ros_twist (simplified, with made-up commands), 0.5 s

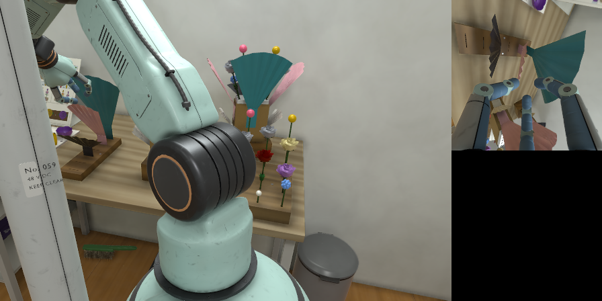R 659 29 216, 39 -48 -79, 36 -71 60, 30, tips 0 -23 147, 20 12 147, -19 11 147. Base. Camera -376 212 570, 71 -51 -47, -55 -83 7

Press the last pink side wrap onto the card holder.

twist: {linear: {x: 0.008, y: 0.005, z: -0.024}, angular: {x: -0.04, y: 0.05, z: 0.49}}
gripper: {position: 0.030}
thumb: {thumb_x: 0.000, thumb_y: 0.000, thumb_z: 0.000}
index: {index_x: 0.000, index_y: 0.000, index_z: 0.000}
middle: {middle_x: 0.000, middle_y: 0.000, middle_z: 0.000}
cmd_vel: {linear: {x: 0.000, y: 0.000}, angular: {z: 0.000}}
